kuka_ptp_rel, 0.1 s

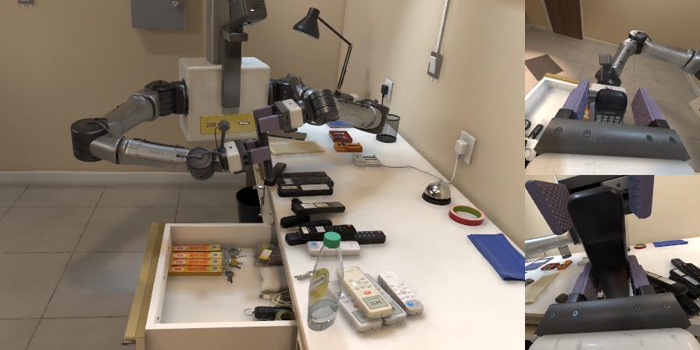R joints 84 43 -92 107 35 25 -129, 524 -18 331, 12 97 21, 99 -12 0, 46. L joints 89 31 -72 95 141 -44 131, 523 -28 415, -11 -97 -21, -99 12 0, 68. Torso joints 122. Camera 1651 -418 793, -86 31 -41, 31 95 5

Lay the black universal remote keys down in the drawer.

R: PTP_REL {A1 0.49, A2 0.49, A3 -0.51, A4 0.19, A5 -0.31, A6 0.16, A7 0.55}
R: GRIP(36.5)
L: PTP_REL {A1 -0.06, A2 0.41, A3 0.25, A4 0.05, A5 0.16, A6 -0.41, A7 -0.08}
